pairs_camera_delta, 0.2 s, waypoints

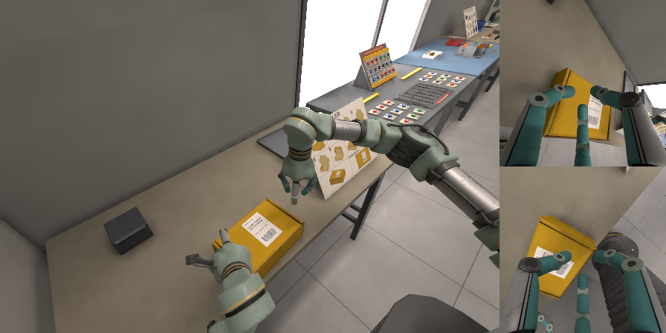R 142 84 694, 6 77 64, 70 42 -57, 40, tips 0 -28 147, 24 14 147, -24 14 147. L -63 212 591, -24 -4 97, -22 -97 -9, 28, tips 0 22 147, 19 -11 147, -19 -11 147. Base. Camera 703, -6 -77 -64

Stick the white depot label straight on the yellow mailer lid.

R: position x=+1 y=-9 z=-5 grip=+5 thumb thumb_x=+0 thumb_y=-4 thumb_z=+0 index index_x=+3 index_y=+1 index_z=+0 middle middle_x=-2 middle_y=+1 middle_z=+0 | L: position x=-6 y=-7 z=-9 grip=+5 thumb thumb_x=+0 thumb_y=+3 thumb_z=+0 index index_x=+3 index_y=-2 index_z=+0 middle middle_x=-2 middle_y=-2 middle_z=+0 | base forward=+0 left=+0 turn_left=+0.0
